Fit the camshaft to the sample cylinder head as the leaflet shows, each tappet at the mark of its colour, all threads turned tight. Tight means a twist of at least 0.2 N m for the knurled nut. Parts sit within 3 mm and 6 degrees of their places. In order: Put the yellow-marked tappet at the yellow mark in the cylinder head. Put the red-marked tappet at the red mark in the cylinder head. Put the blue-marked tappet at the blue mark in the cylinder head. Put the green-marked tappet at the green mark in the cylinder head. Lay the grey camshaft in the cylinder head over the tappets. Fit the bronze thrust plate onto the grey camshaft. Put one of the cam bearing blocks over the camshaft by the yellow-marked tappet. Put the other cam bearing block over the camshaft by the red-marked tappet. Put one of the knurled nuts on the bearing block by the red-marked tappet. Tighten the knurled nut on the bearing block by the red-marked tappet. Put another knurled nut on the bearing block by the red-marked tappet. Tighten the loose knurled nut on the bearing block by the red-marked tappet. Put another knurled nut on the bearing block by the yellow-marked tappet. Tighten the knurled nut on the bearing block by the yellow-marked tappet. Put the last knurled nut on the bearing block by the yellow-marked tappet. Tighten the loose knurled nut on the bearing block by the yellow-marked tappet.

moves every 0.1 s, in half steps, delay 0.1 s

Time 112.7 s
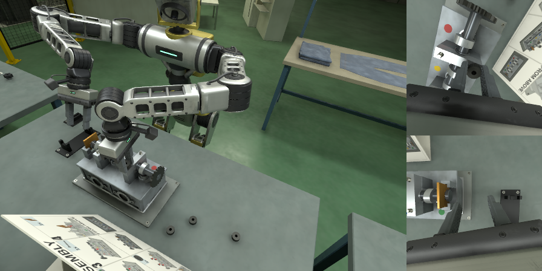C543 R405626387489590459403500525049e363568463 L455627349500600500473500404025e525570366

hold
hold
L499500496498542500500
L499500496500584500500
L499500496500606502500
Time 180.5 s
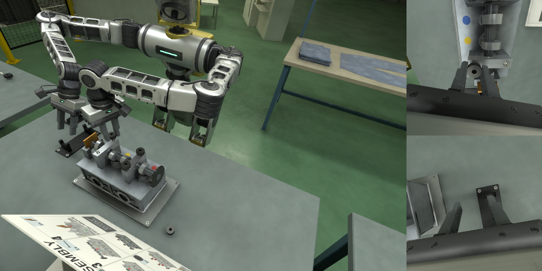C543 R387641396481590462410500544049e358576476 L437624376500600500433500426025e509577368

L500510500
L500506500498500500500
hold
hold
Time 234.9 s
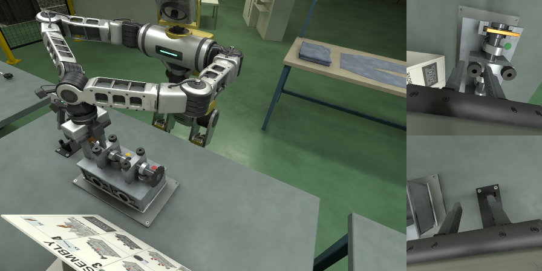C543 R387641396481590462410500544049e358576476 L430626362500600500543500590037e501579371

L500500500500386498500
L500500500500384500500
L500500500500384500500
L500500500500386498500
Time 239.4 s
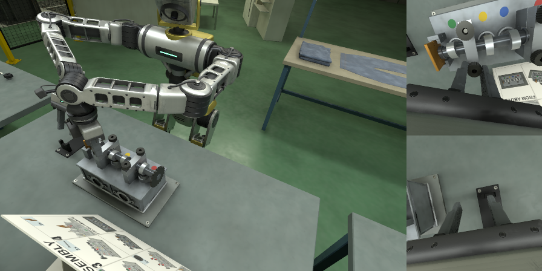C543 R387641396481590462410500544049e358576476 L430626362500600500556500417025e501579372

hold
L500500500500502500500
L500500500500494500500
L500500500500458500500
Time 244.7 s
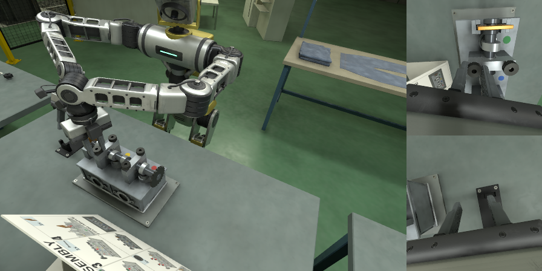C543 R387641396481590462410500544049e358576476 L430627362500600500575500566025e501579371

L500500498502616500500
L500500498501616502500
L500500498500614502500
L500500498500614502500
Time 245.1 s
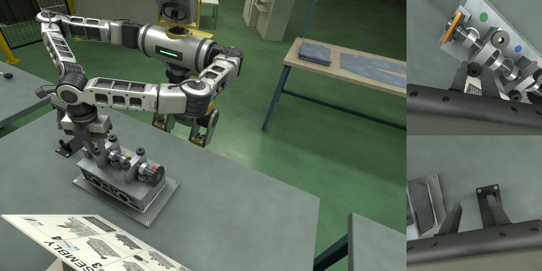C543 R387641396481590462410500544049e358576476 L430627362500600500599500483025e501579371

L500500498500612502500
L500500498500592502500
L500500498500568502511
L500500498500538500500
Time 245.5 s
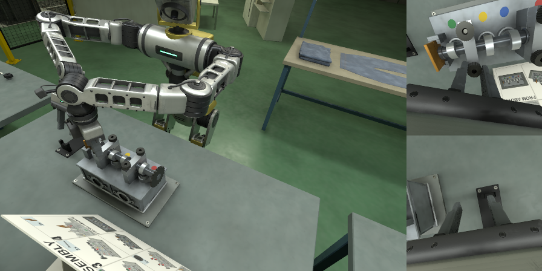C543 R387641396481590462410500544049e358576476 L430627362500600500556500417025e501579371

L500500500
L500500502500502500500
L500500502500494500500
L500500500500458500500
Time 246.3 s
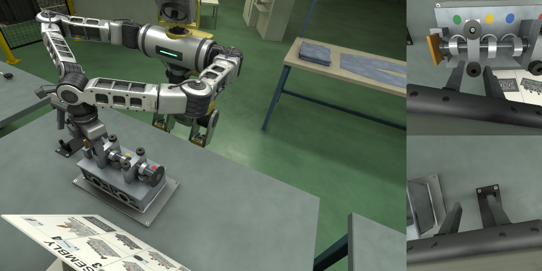C543 R387641396481590462410500544049e358576476 L430627362500600500581500442036e501579371

L500500500500386500500
L500500500500386498500
L500500500500384498500
L500500500500384500500
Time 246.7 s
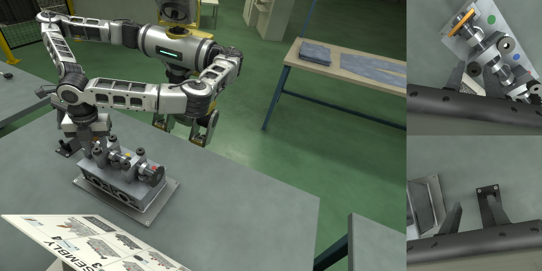C543 R387641396481590462410500544049e358576476 L430627362500600500597500525036e501579371

L500500500500386500500
L500500500500386500500
L500500502500386500500
L500500500500386500500
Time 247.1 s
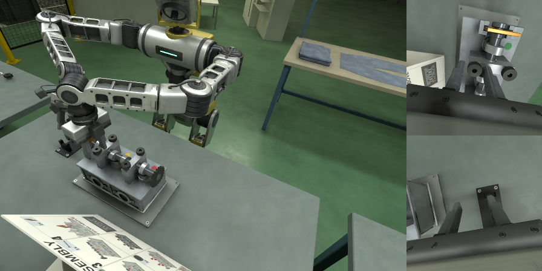C543 R387641396481590462410500544049e358576476 L430627362500600500542500591036e501579371

L500500500500384498500
L500500500500384498500
L500500500500386500500
L500500500500386500500
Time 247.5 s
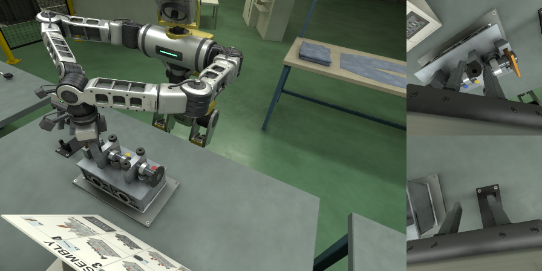C543 R387641396481590462410500544049e358576476 L430627362500600500457500590036e501579371

L500500500500386498500
L500500500500384498500
L500500500500384500500e502508499
L500500500500386500500
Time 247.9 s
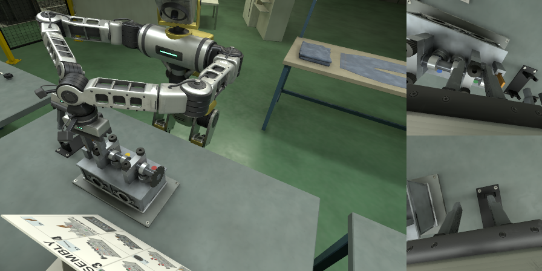C543 R387641396481590462410500544049e358576476 L430627362500600500403500524036e501579371

L500502500500386498500
L500500498500386498500
L500498500500388498500
L500498500500406500500
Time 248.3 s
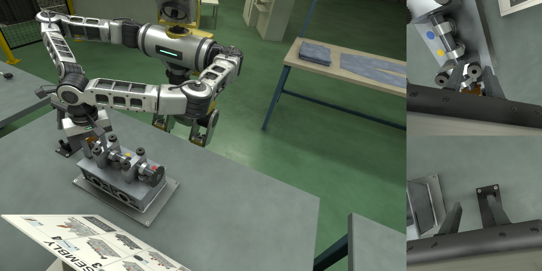C543 R387641396481591462410500544049e358576476 L430627362500600500419500441036e501580371

L500500500500432500464
L500500500500462500500
hold
hold
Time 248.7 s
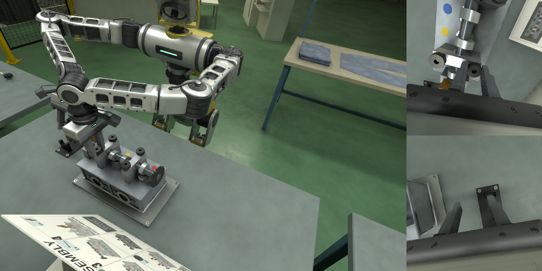C543 R387641396481590462410500544049e358575476 L430627362500600500461500408025e501580371

hold
hold
L500500500500540500500
L500502500500582500500
L500502500500602500500
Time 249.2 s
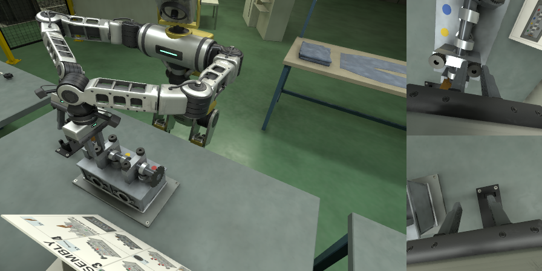C543 R387641396481590462410500544049e358575476 L430627362500600500450500413025e501580371

L500500500500608500500
L500500500500610502500
L500500500500612502500
L500500500500612502500
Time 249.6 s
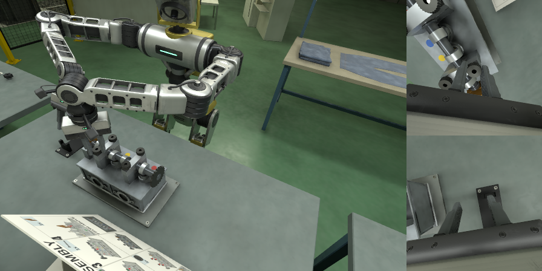C543 R387641396481590462410500544049e358575476 L430627362500600500403500476025e501579371

L500500500500606502500
L500500500500580502500
L502500500500552500500
L502500500500540500500
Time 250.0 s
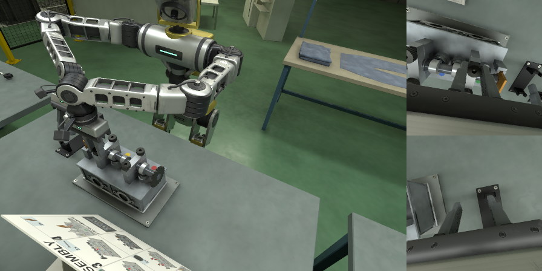C543 R387641396481590462410500544049e358575476 L430627362500600500413500549025e501579371

L502500500500536500500
L502500500500536500500
L502500500500542500500
L502500500500568500500
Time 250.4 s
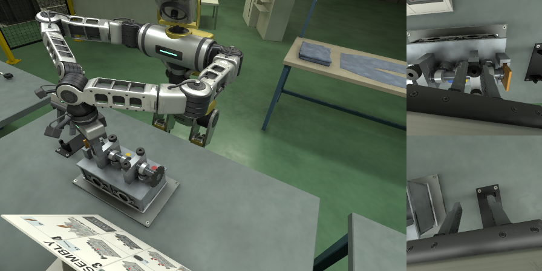C543 R386641396481591462410500544049e358575476 L430627362500600500431500572025e501579371

L502500500500596500500
L502500500501608502500
L502500500501610502500
L502500500500612500500
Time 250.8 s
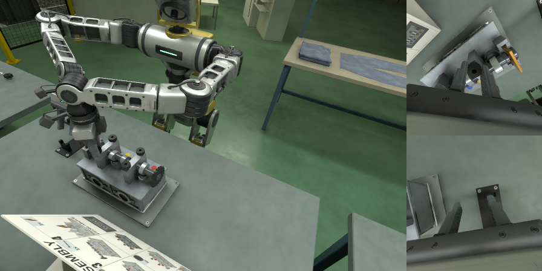C543 R386641396481590462410500544049e358575476 L429627362500600500489500599025e501579371

L502500499500612500500
L502500499500612500500
L502500499500610500500
L502500499500610500500
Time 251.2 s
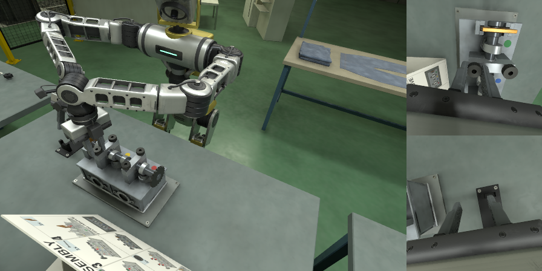C543 R387641396481590462410500544049e358575476 L430627362500600500568500573025e501579371

L502500499500612500500
L500500498500612500500
L500500498500612502500
L500500500500612500500
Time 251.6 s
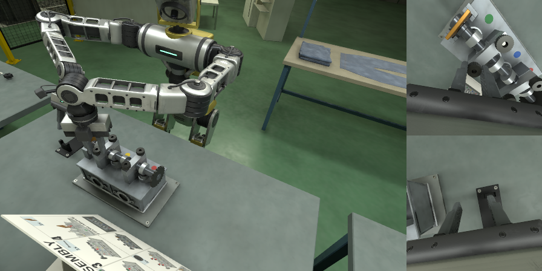C543 R387641396481590462410500544049e358575476 L430627362500600500600500497025e501579371

L502500500500608500500
L502500500500592500500
L502500500500570500500
L500500500500538500500
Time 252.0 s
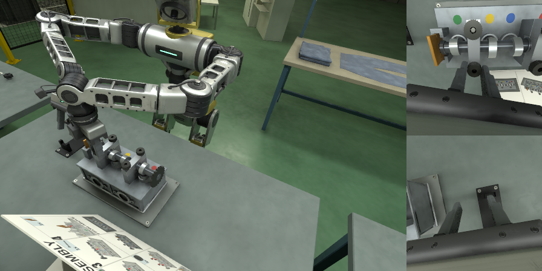C543 R387641396481590462410500544049e358575476 L430627362500600500569500428025e501579371

L500500498500514500500
hold
hold
L500500500500500500512
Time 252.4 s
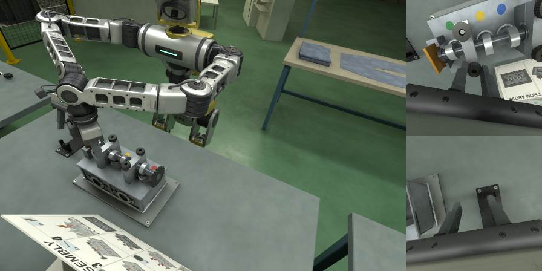C543 R387641396481590462410500544049e358575476 L430627362500600500556500417025e501579371

hold
L500500500
hold
L500500500500496500500
L500500500500466500500
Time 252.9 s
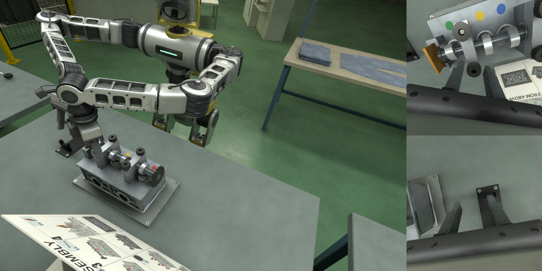C543 R387641396481590462410500544049e358575476 L430627362500600500556500417037e501579371

L500500500500432500500
L500500500500414500500
L500500500500408500500
L500500500500404500500
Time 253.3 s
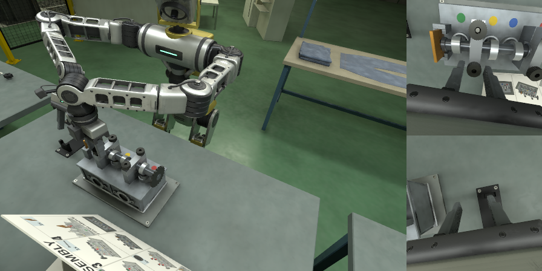C543 R387641396481590462410500544049e358575476 L430627362500600500586500449037e501579371

L500500500500404500500
L500500500500404498500
L500500500500404498500
L500500500500404500500
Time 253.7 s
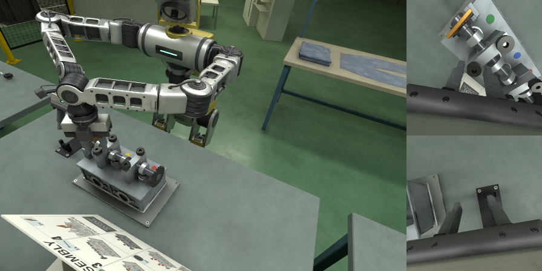C543 R387641396481590462410500544049e358575476 L430627362500600500598500520037e501579371

L500500500500406500500
L500500500500422500500
L500500500500442500464
L500500500500468500500
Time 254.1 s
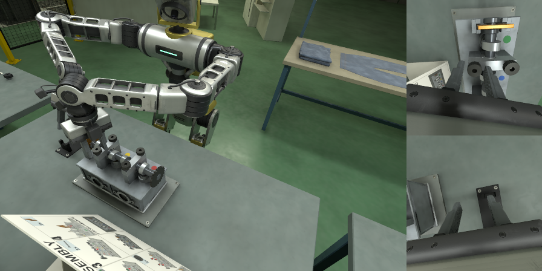C543 R387641396481590462410500544049e358575476 L430627362500600500564500577037e501579371

hold
hold
hold
hold
L500500500500540500500
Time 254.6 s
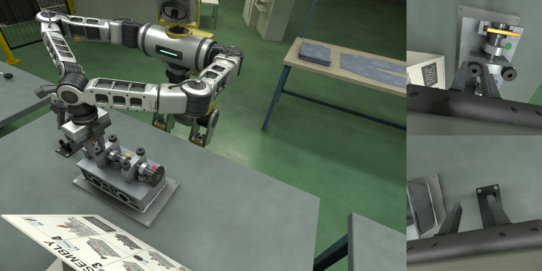C543 R387641396481590462410500544049e358575476 L430627362500600500552500585025e501579371

L500500500500580500500
L500500500500600500500
L500500500500600500500
L500500500500492500500
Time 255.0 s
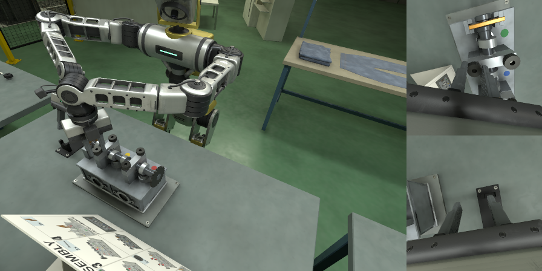C543 R387641396481590462410500544049e358575476 L430627361500600500586500551026e501579371

L500500500500448500500
hold
hold
hold
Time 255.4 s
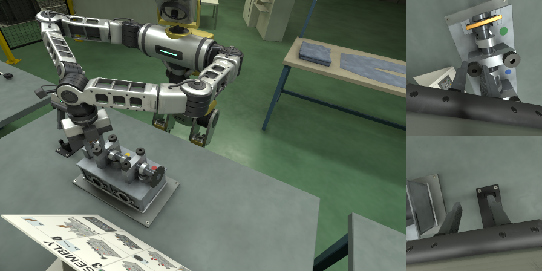C543 R387641396481590462410500544049e358575476 L430627362500600500584500555025e501579371

L500500500500526500500
L500500500500552500500
L500500500500566500500
L500500500500568500500
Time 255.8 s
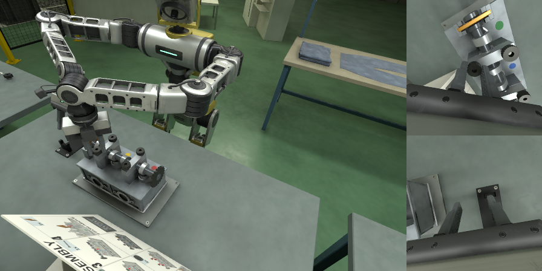C543 R387641396481590462410500544049e358575476 L430627361500600500595500532025e501579371

L500500500500558500500
L500500500500544500500
L500500502500526500500
hold
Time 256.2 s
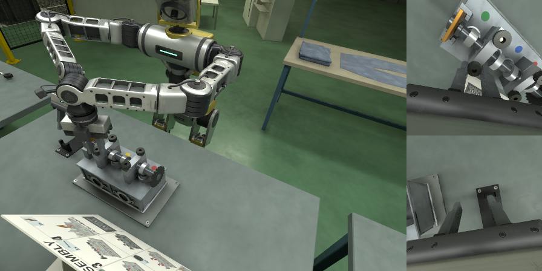C543 R387641396481590462410500544049e358575476 L430627361500600500600500495025e501579371

hold
L500500500500502500511
hold
hold
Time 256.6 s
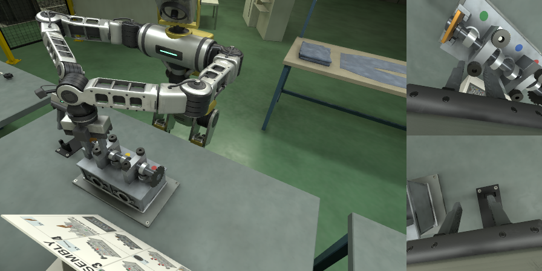C543 R387641396481590462410500544049e358575476 L430627361500600499600500493036e501579371

hold
R496500501 L502494500
R479500511501502502500 L504468501
R458500523503502505500 L511440498498498501500
R441500531503502505500 L543436492493496504500
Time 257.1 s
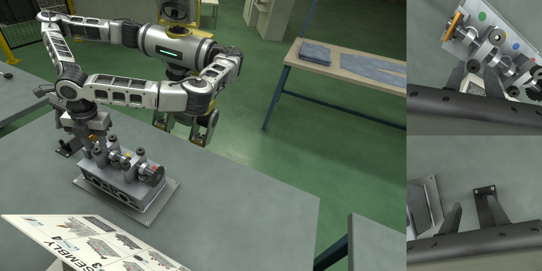C543 R383641397480591463410499544049e358576478 L430622362500600499600500493036e501577371

R435498532504504507500 L582450484488494507505
R442498528504504507500 L602472479483492512500
R456500522503502505500 L608492476480490516503
R474500514501502502500 L610504477477490519500
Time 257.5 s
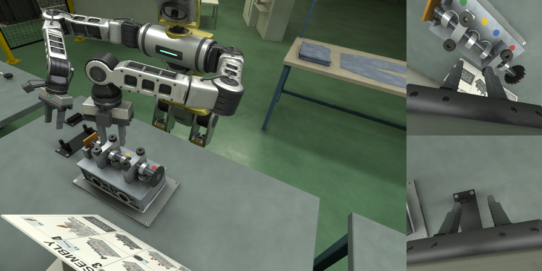C543 R370641404475591466412493546049e357577488 L448613358493599488600507497044e520572366

L610512479477490519503
L610518479479488518500
R500500500 L610520479482486514503
L609524480486484507500
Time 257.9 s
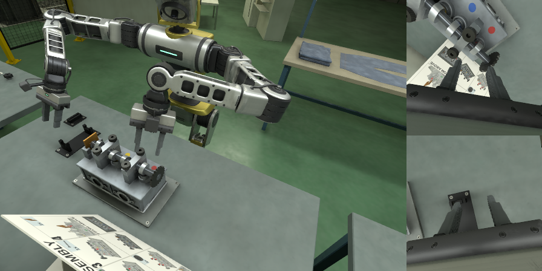C543 R368641405474591466412493547049e357577490 L473616353480593470598522503050e551576368

R500500500 L611528483491484502500
L611532483495482497500
L613536483498482489500
L611540483501482488500
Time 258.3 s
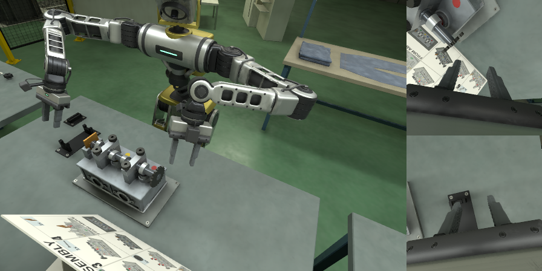C543 R368641405474590466412493547049e357577490 L497622349484591461596523515050e575581379

L610544485501484488500
L606550486501486488500
L596552486498488491500
L573554488497490495500
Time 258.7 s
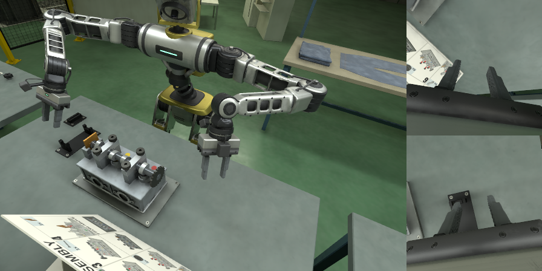C543 R368641405474590466412493547049e357577490 L521633346496592461595515526050e589583393

L548550495497494497500
L523530497
L506510499
hold
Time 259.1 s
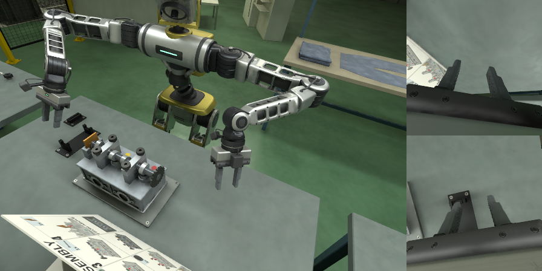C543 R368641405474590466412492547049e357577490 L530641345499591459595514529050e595583400

hold
hold
hold
hold
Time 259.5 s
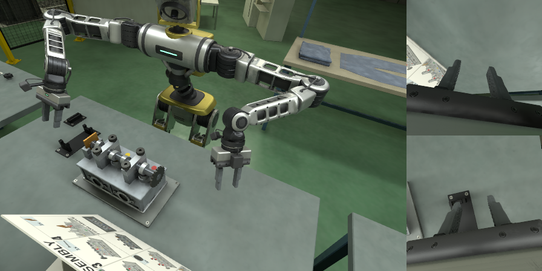C543 R368641405474590466412492547049e357577490 L530641345499591459595514529050e595583400

hold
hold
hold
hold
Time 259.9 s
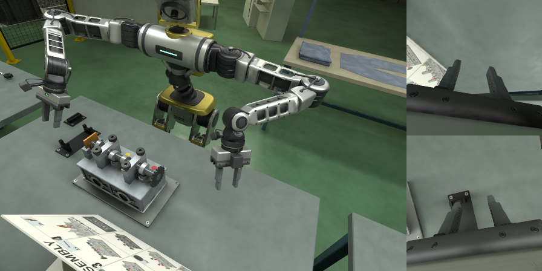C543 R368641405474590466412492547049e357577490 L530641345499591459595514529050e595583400

done
